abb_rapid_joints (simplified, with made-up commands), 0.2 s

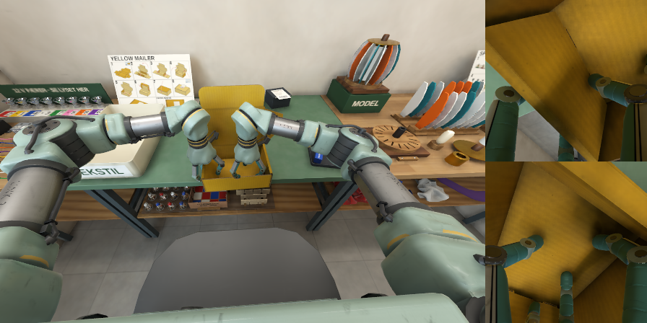R joints 77 18 -79 93 -143 120 30, 499 -42 836, 1 0 -100, -100 -6 -1, 67, tips 0 -42 146, 39 24 145, -32 19 145. L joints 87 29 -92 101 -127 106 -51, 490 110 851, 1 1 -100, 0 -100 -1, 48, tips 0 41 146, 25 -15 147, -22 -13 147. Torso joints 296. Base. Camera 101 -4 1330, 67 -4 -74, -6 -100 0
T_ROB_R: MoveAbsJ [77.0,17.6,-79.4,93.1,-143.5,119.7,29.7], v10, fine, tool0;
T_ROB_R: g_MoveTo 67.0;
T_ROB_R: Set_thumb [0.0,-41.8,146.1];
T_ROB_R: Set_index [38.5,24.0,144.9];
T_ROB_R: Set_middle [-31.9,19.2,144.8];
T_ROB_L: MoveAbsJ [87.1,28.5,-91.9,101.2,-127.5,105.9,-50.6], v10, fine, tool0;
T_ROB_L: g_MoveTo 47.5;
T_ROB_L: Set_thumb [0.0,40.7,146.4];
T_ROB_L: Set_index [24.6,-14.5,146.8];
T_ROB_L: Set_middle [-22.5,-13.1,147.0];
Set_torso [295.7];
Set_base [0.0,0.0,0.0];

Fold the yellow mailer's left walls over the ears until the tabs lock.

T_ROB_R: MoveAbsJ [75.2,17.7,-79.8,92.4,-143.8,118.3,29.3], v40, fine, tool0;
T_ROB_R: g_MoveTo 69.0;
T_ROB_R: Set_thumb [0.0,-42.8,146.9];
T_ROB_R: Set_index [36.6,20.8,146.3];
T_ROB_R: Set_middle [-36.7,21.2,146.3];
T_ROB_L: MoveAbsJ [85.9,28.9,-92.3,100.9,-128.0,104.8,-50.4], v50, fine, tool0;
T_ROB_L: g_MoveTo 44.8;
T_ROB_L: Set_thumb [0.0,40.6,147.4];
T_ROB_L: Set_index [19.6,-11.5,146.8];
T_ROB_L: Set_middle [-23.5,-13.1,147.0];
Set_base [0.0,0.1,0.0];
